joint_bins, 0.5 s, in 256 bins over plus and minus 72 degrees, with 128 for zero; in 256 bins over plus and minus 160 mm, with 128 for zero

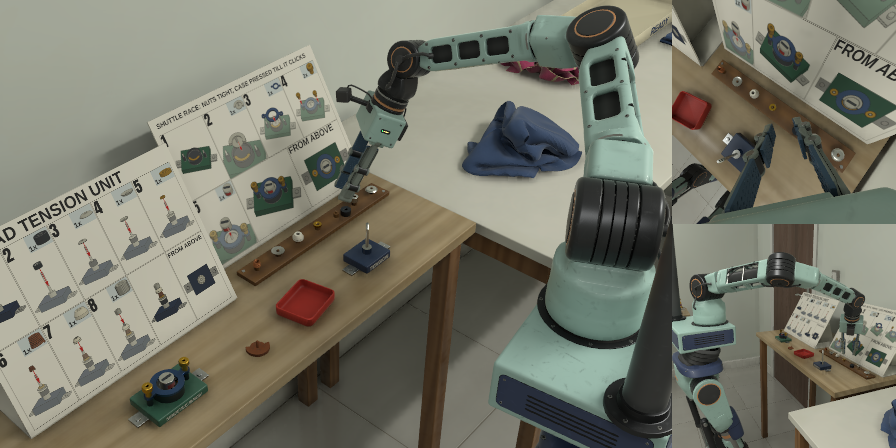R joints 71 75 66 82 130 -52 -49, 591 -247 93, 29 29 -91, 68 -73 -2, 33. Torso joints 429. Base. Camera -171 921 1035, 45 -67 -60, -83 -56 0

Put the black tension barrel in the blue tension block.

122 139 130 109 128 116 103 62 128 128 128 128
